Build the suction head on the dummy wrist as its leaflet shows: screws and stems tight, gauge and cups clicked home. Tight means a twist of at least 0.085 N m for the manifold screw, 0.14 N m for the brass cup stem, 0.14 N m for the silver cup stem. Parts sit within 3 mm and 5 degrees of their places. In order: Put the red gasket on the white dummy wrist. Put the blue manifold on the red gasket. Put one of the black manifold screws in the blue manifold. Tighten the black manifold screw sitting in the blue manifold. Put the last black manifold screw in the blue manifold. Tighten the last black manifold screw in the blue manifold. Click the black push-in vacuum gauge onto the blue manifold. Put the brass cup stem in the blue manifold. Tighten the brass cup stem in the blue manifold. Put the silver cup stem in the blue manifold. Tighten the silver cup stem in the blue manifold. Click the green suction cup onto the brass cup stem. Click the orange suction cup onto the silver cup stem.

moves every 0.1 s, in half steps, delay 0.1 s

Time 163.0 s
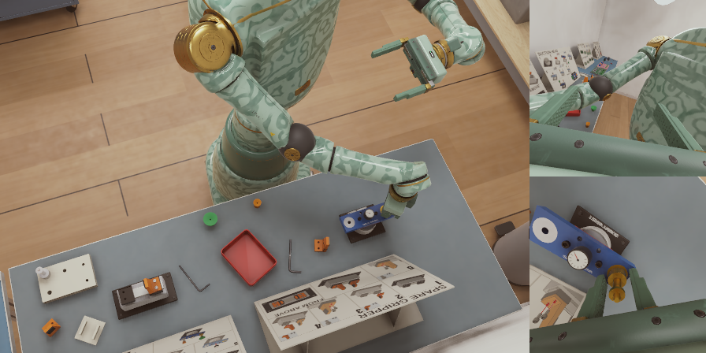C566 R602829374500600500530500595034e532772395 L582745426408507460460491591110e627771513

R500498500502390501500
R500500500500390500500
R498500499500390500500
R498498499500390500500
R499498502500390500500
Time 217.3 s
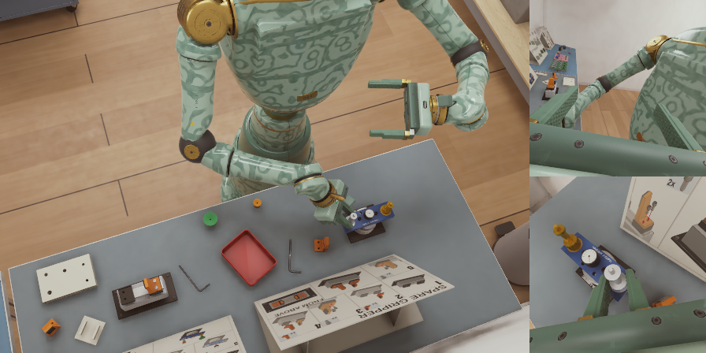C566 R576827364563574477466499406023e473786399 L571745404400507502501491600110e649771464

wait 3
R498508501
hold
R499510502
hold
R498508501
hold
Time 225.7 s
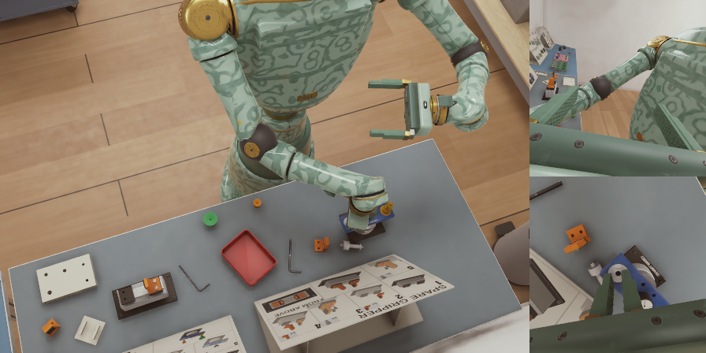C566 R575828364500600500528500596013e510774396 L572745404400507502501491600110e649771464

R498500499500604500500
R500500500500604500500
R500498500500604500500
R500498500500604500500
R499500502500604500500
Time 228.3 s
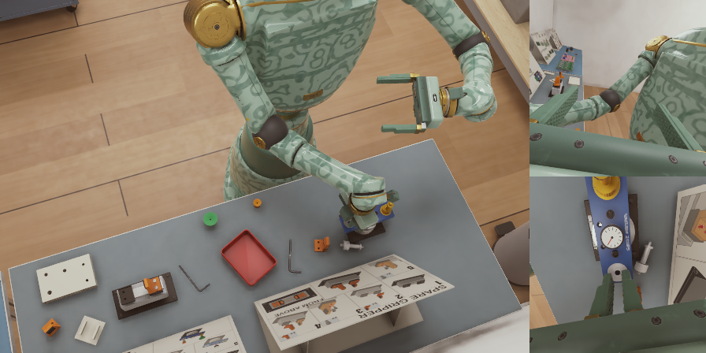C566 R575829364500600499544499410013e518784408 L578745408400507496495491599110e652771472

R459498485500508500500 B500505520
R457500485500508500500 B500506521
R454500486500508500500 B500506522
R453500483499510502500 B501506523
R449500482499510502500 B501506524
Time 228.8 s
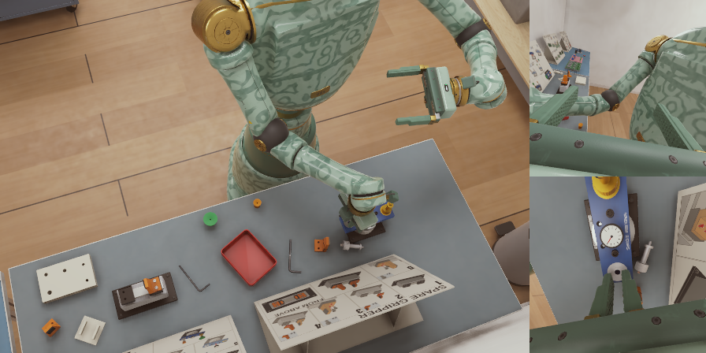C566 R575828364501600500544500410013e519788409 L586745412401507488487491599110e654771483

R449500482500510500500 B500507525
R448500484500510500500e468514501 B500507525
R448500484500510500500 B500506524
R449500482500510500500 B500506524
R449500482502510501500 B500507524
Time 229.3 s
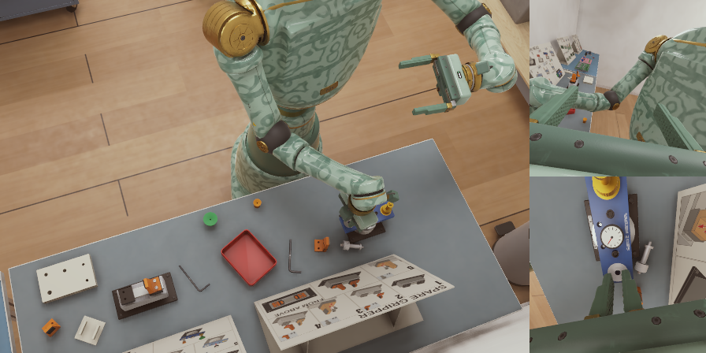C566 R575828364501600500544499410013e520792409 L595745419402507479478491597110e657771495

R451500483501508502500 B500507524
R454500486499508502500 B500506523
R455500484500510500500 B500506522
R455500484500510500500 B500506521
R459500485499508502500 B500505520
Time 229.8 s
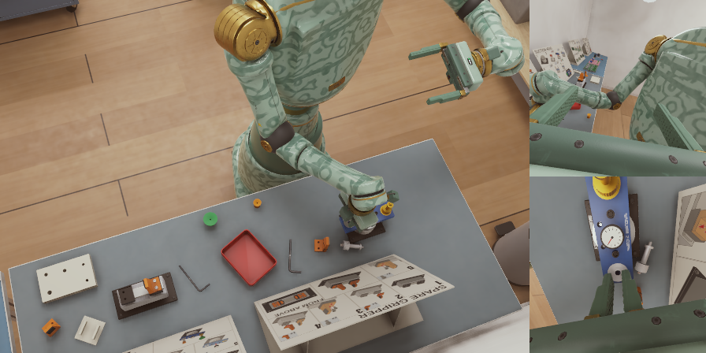C566 R575828364501600500544500410013e523795411 L603745426405507471470491595110e658771507

R462498486499506502500 B500505518
R464500489500506500500 B500505517
R467500490500506500500 B500504516
R471500491500506500500 B500503514
R476500490500506500500 B500503512
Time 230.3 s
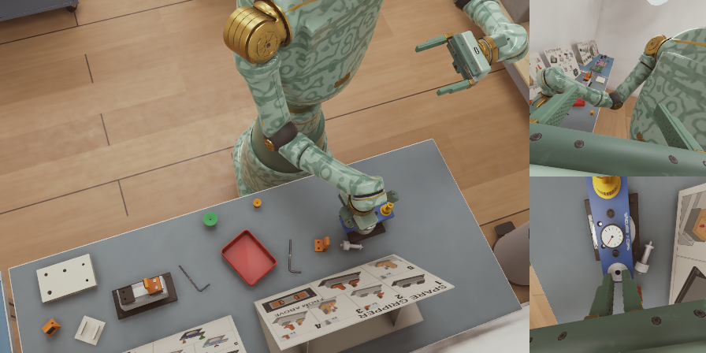C566 R575828364501600500544500410013e526797413 L608745432407507464464491593110e657771517

R478500491 B500503510
R483498495500502500500 B500502508
R487500496500502500500 B500502506
R490500497 B500501505
R494500498499502502500
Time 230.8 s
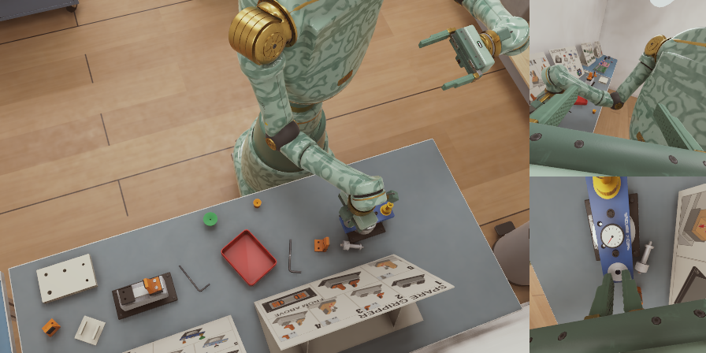C566 R575828364501600500544499410013e527798414 L611745435408507461460491591110e657771522

hold
hold
R500498500
R500488500
R500480500500498500500e531496520
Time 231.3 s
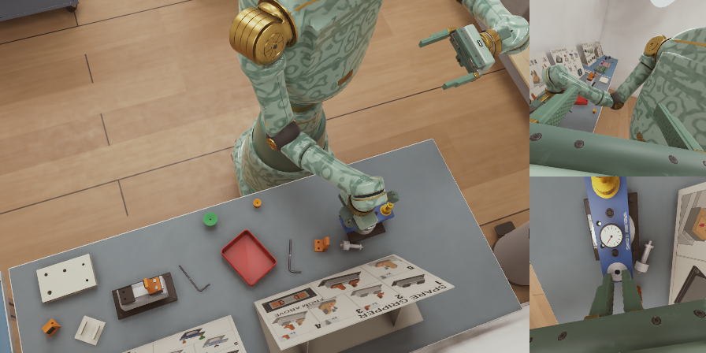C566 R575828364500600500544500410013e528797415 L611745435408507461460491591110e657771522

R501478498500486500500e539494522
R504480495502470501500e540490514
R505484489504448501500e538486505
R506488487504430501500e537484501
R507492485504418501500e533484495
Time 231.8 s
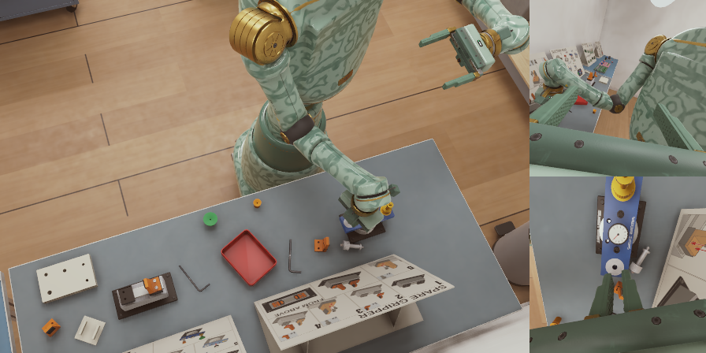C566 R576823363500600502568501427013e537795418 L611745435408507461460491591110e657771522

R507494483504412499508e526484489
R508496481507410498500e518486482
R508498481507410498500e511488476
R508500481507410498500e504490474
R507500483506410495500e499490470
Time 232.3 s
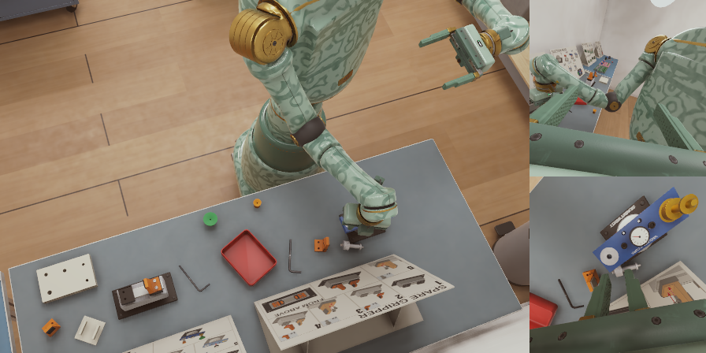C566 R578823357497600507600502508021e543791413 L611745435408507461460491591110e657771522

R507502483506410494500
R507504483508412494500
R506506481508412494500
R508506481509412492500
R507508483509416492500
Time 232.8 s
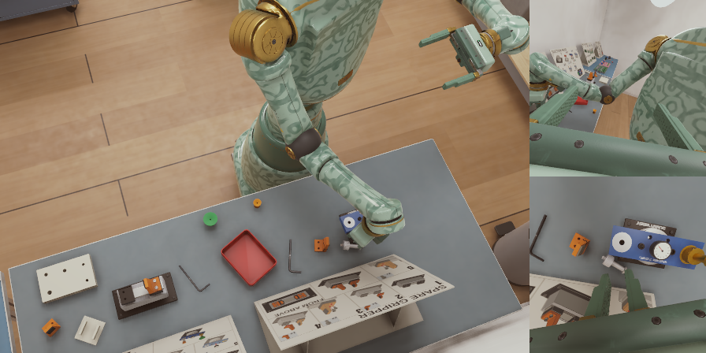C566 R580824353495599510567496574021e539789404 L611745435408507461460491591110e657771522

R507510485509422492500
R504512487507434492500
R504512489507448492500
R502512492504464495500
R501512496501478496500
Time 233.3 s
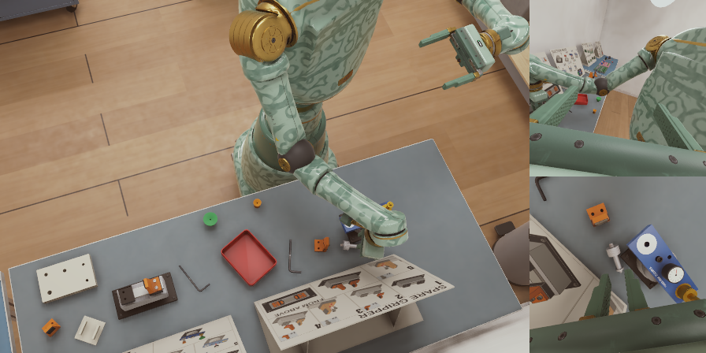C566 R581827349494599514512487598021e534785393 L611745435408507461460491591110e657771522

R500508500501490498500
R500502500
hold
hold
R499514504
R498528506
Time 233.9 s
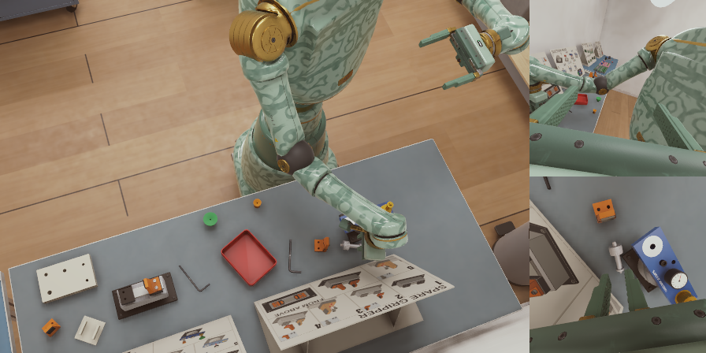C566 R582828349494599514505486599021e534784392 L611745435408507461460491591110e657771522

R498538506
R498542506
R498544508
R498540508
R498532506
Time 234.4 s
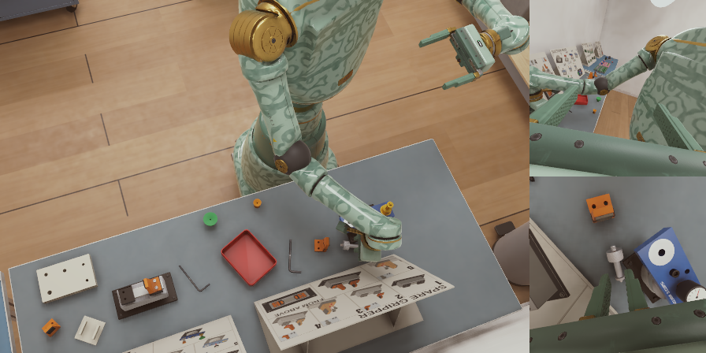C566 R581840351494599514506486599021e531786392 L611745435408507461460491591110e657771522

R499524504
R499518504
R499514504
R499512502
R499512502
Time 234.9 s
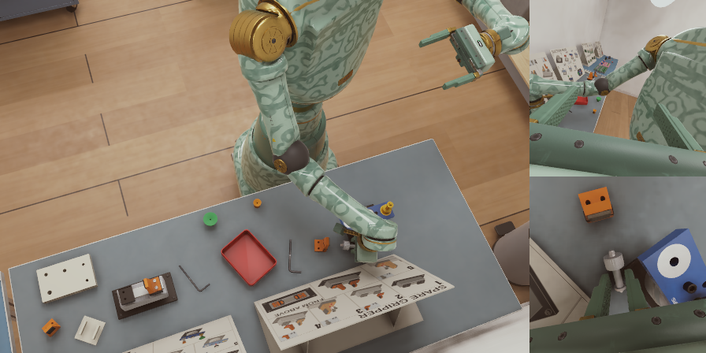C566 R581845351494599514506486599021e531786393 L611745435408507461460491591110e657771522

hold
hold
R499506502500502500479
hold
hold
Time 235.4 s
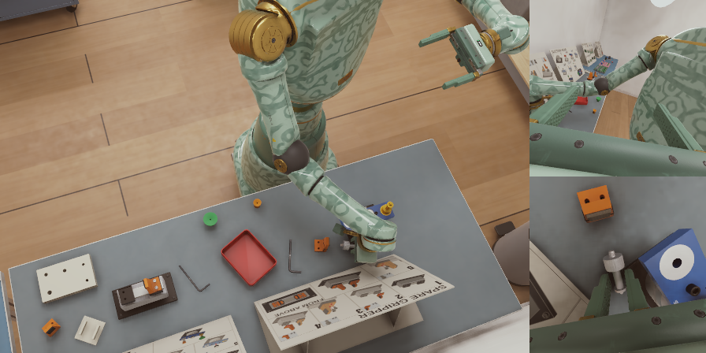C566 R581846352494599514506486599017e531786393 L611745435408507461460491591110e657771522

R498506499
hold
hold
R499488496
R502466494
R505440491
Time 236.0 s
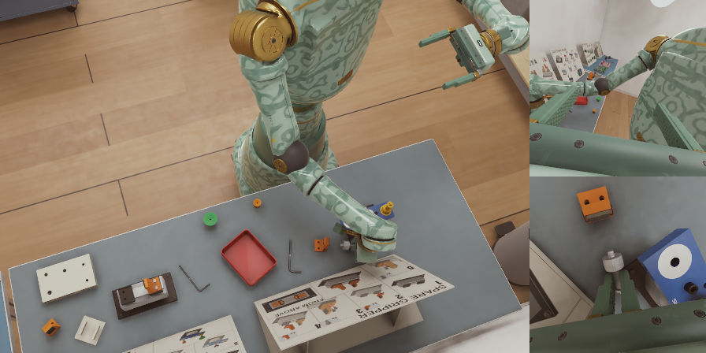C566 R581844351494599514506486599010e531786393 L611745435408507461460491591110e657771522

R502426492
R501430496500498500500
R498442499502496501500
R490460505501486502500
R483476514499476502500e487508502
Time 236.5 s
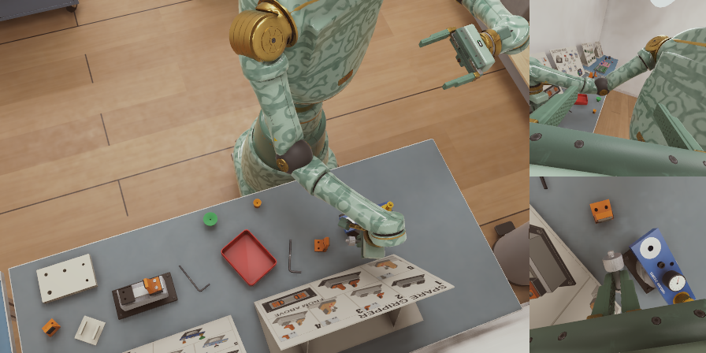C566 R581828350495599514504486599010e533785393 L611745435408507461460491591110e657771522

R475484526500468500500e462512495
R469486532502464501500e441506482
R466486536502462501500e430496470
R465488538502462501500e428488463
R465490538502462501500e430482462
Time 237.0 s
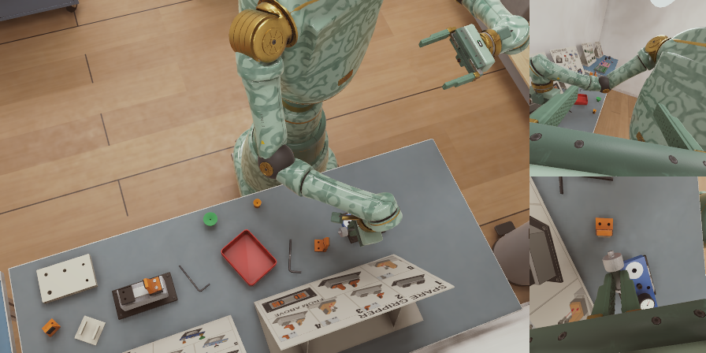C566 R573823359490599509469488594010e518786388 L611745435408507461460491591110e657771522

R465490539504462501500e437478466
R467492538504460501500e444478470
R467496538502460501500e449478474
R470500537502462501500e455478478
R472502537502462501500e460478481
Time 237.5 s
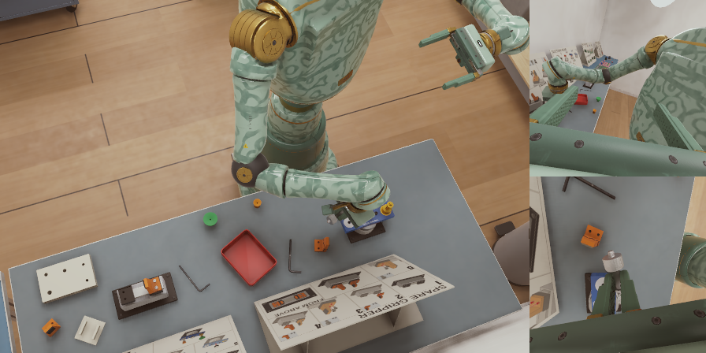C566 R566822368486599506441487580010e506782382 L611745435408507461460491591110e657771522

R474504538502460501500e465480485
R474508536502462501500e469488493
R476512537502462501500e474492496
R478516537500462500500e476498503
R479518535500462500500
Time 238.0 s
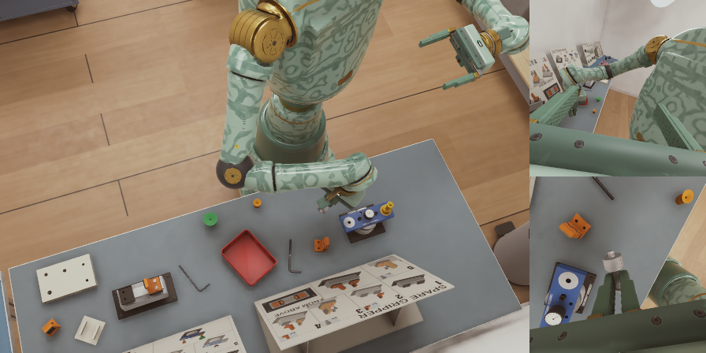C566 R559824378485599500415486551010e495778379 L611745435408507461460491591110e657771522

R479522533500462500500
R482526530500460500500
R486530525500460500500
R490534520500462500500
R491538514500462500500e488524534
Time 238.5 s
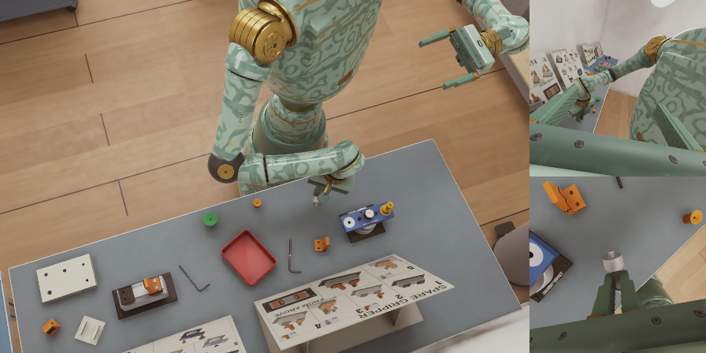C566 R555831385485599495403486520010e491782384 L611745435408507461460491591110e657771522

R493540508500464500500e490522533
R497540503500466500500e492518525
R500536500500470500500
R500530500498476499500
R500520500498482499500
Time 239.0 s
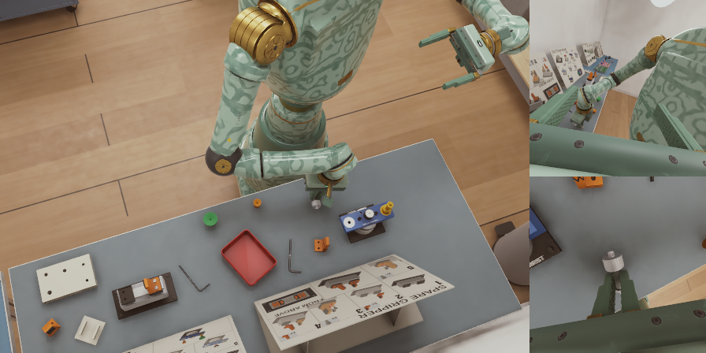C566 R554842386486599491402485489010e489787391 L611745435408507461460491591110e657771522

R500512500501488498500
hold
hold
hold
R499502502
R499504502
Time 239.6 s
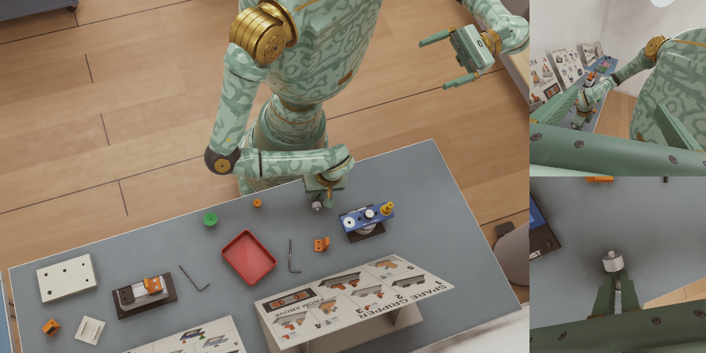C566 R554844386488599490403486482010e488787392 L611745435408507461460491591110e657771522

R500506500
R500508500
R500508500
R499506502
R499504502
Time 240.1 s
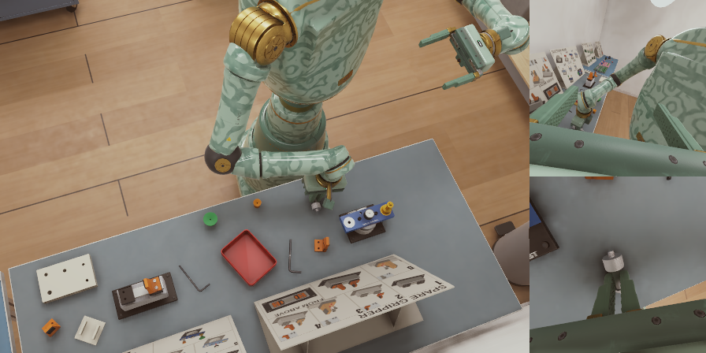C566 R554846386488599490403486482010e488787392 L611745435408507461460491591110e657771522

R500500500
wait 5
R500500500500500500529
hold
R499498502
hold
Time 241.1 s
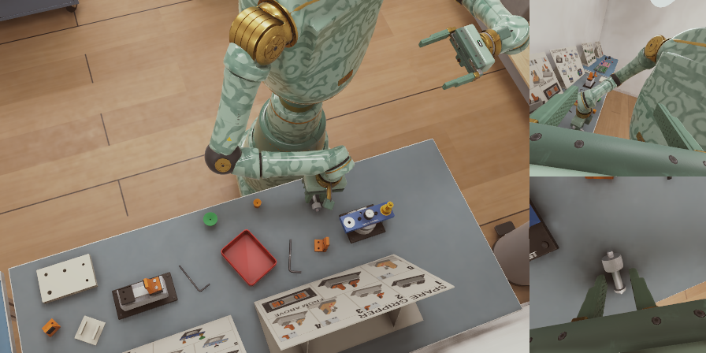C566 R554846386488599490403486483039e489788392 L611745435408507461460491591110e657771522

hold
hold
R500498494485498495500
R502496488471496491500
R502494488466496488500
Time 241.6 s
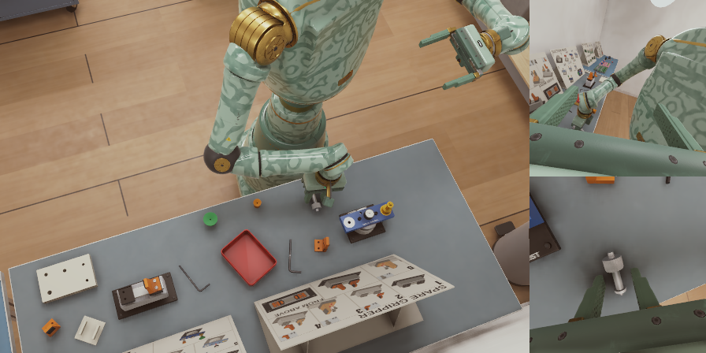C566 R554846385490598483402487482039e488788393 L611745435408507461460491591110e657771522

R503494490466496488500
R503496490466496488500
R504496489466496488500
R502498488466498488500
R501500490464498487500
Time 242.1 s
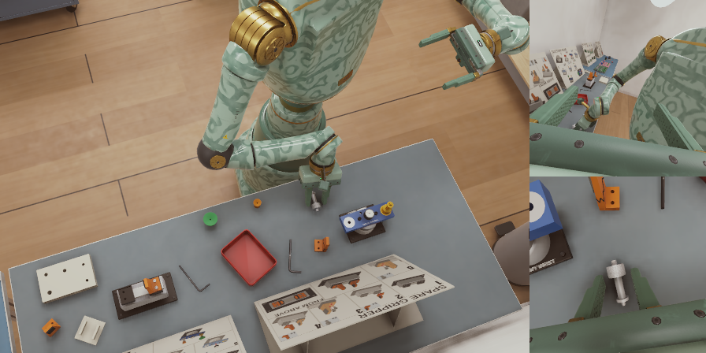C566 R555845382501589454402492482039e484788395 L611745435408507461460491591110e657771522

R501502490464496487500
R503502490466496488500
R503502490466496488500
R503502490468496488500
R502502494480496492500
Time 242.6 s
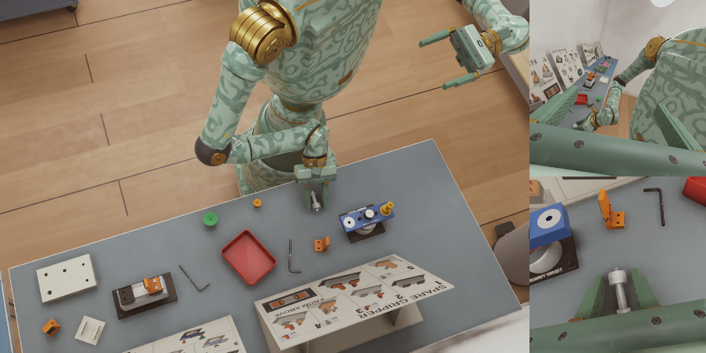C566 R555846379513567427402498481039e482789399 L611745435408507461460491591110e657771522

R499502498
hold
hold
R500500500500500500462
hold
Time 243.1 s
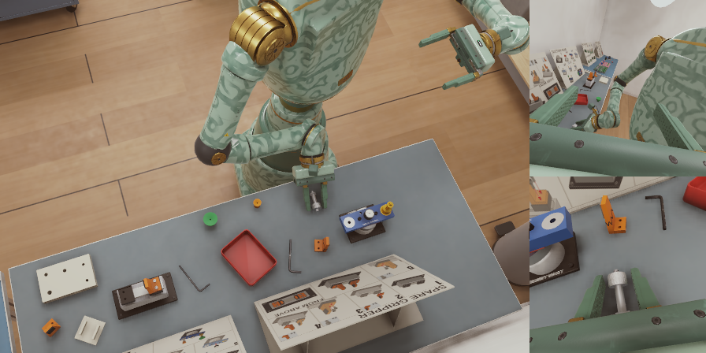C566 R555846379515564425402499480033e482789399 L611745435408507461460491591110e657771522

hold
hold
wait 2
R499486502
R500470500501502498500
R503454497502504492500
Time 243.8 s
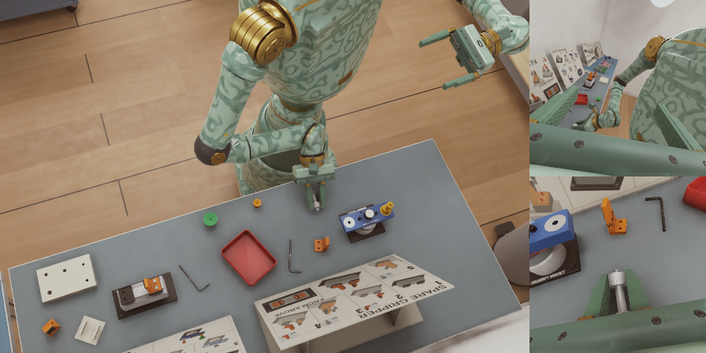C566 R555844379515564425402499480024e481789399 L611745435408507461460491591110e657771522

R508446494507508483500
R515448486514514467500
R521456479523522453500
R526466477529528446500
R527474479532530443500
